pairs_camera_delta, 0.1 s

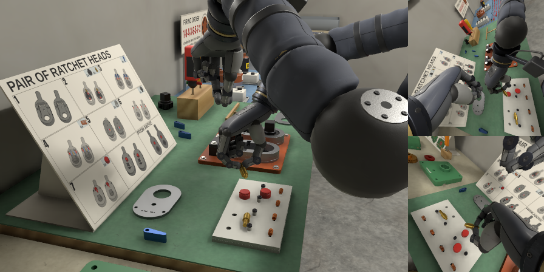R 71 68 796, 1 99 14, -98 4 -18, 0, tips 17 35 106, 19 54 107, 7 43 68, -10 41 61, -22 40 55. L 37 -68 716, 0 93 36, 23 35 -91, 0, tips 15 -43 124, 24 -51 125, 6 -57 124, -10 -41 61, -22 -40 55. Base. Camera 422, 0 -93 -37

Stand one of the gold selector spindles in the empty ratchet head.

R: position x=+3 y=-12 z=+16 rotation rx=+6.6 ry=-0.6 rz=+0.8 thumb thumb_x=+0 thumb_y=+1 thumb_z=-1 index index_x=+0 index_y=-2 index_z=-1 middle middle_x=+0 middle_y=+0 middle_z=+0 ring ring_x=+0 ring_y=+0 ring_z=+0 little little_x=+1 little_y=+0 little_z=+1 | L: position x=+0 y=+0 z=+0 thumb thumb_x=+1 thumb_y=-2 thumb_z=-1 index index_x=-1 index_y=+2 index_z=-1 middle middle_x=+0 middle_y=+0 middle_z=+0 ring ring_x=+0 ring_y=+0 ring_z=+0 little little_x=+1 little_y=+0 little_z=+1
